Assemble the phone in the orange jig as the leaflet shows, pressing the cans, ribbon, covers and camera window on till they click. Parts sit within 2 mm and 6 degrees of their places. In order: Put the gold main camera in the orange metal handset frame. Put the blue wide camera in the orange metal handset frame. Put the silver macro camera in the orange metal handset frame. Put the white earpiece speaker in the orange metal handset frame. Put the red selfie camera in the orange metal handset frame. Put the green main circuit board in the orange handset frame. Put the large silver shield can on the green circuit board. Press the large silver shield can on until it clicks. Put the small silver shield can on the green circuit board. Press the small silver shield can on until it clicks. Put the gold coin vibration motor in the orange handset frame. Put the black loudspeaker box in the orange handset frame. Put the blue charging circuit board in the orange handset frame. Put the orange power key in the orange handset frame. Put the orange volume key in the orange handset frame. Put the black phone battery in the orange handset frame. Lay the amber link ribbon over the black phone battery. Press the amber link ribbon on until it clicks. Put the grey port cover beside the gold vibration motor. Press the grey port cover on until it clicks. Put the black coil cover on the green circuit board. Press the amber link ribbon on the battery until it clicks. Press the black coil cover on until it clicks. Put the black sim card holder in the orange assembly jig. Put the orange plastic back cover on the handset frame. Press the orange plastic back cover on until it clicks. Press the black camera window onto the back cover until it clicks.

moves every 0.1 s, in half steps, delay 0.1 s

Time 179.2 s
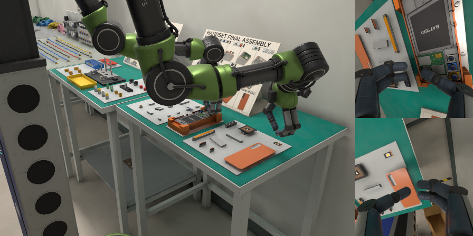C526 R573609449500600500537500407010t500486629i512513631m488513631e495555416 L533622511510591459478542588024t500521630i512480631m488480631e446550506

L497506500
L497506500
L497506500
L497506500
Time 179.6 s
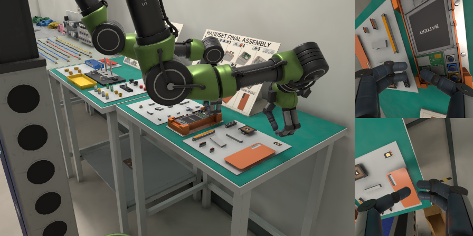C526 R573608449500600500537500407010t500486629i512513631m488513631e495555416 L533623511510591459478542588023t500520629i512480631m488480631e447550506

hold
Lt500503502
L497504497
Lt500504503
hold
Lt500505503
L497506497t500505503
hold
L497508497t500506504
L496510499
hold
Lt500507504
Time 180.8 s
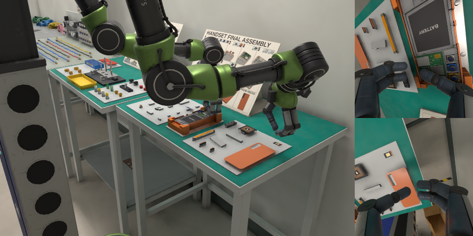C526 R573608449500600500537500407010t500486629i512513631m488513631e495555416 L533623511510591460478541588022t500519628i512480631m488480631e447550506

L497510497
Lt500508505
hold
Lt500509505
hold
L497500497t500510505
L494490500
L482486508500498500500t500510505
L464486522504494501500t500499502i500504500m500505499
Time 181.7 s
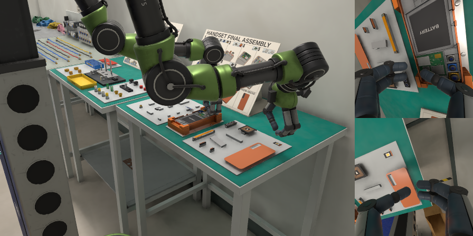C526 R573609449500600500537500407010t500486629i512513631m488513631e495555416 L533622511510591460478541588024t500521630i512480631m488480631e447550506

L433488539509488502500t500494499i500505500m500506499
L407488553514482505500t500491497i500505500
L387490563519478506500t500496497i500501500m500501500
L378492568520476507500t500495497i500502499m500502499
